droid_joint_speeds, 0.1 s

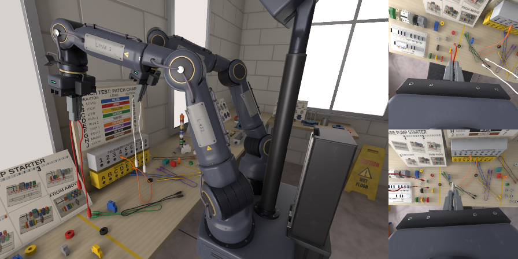R joints -52 40 1 46 -31 91 42, 479 110 553, 42 4 -91, 9 -100 0, 3. L joints -34 28 -60 53 7 95 -10, 514 333 521, 17 3 -99, 18 -98 0, 3. Torso joints 583. Base. Camera -71 631 679, 47 -82 -32, -86 -51 4

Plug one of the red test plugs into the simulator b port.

[0.00, 0.00, 0.00, 0.00, 0.00, 0.00, 0.00, 1.00, 0.00, 0.00, 0.00, 0.00, 0.00, 0.00, 0.00, 1.00, 0.000, 0.000, 0.000, 0.00]
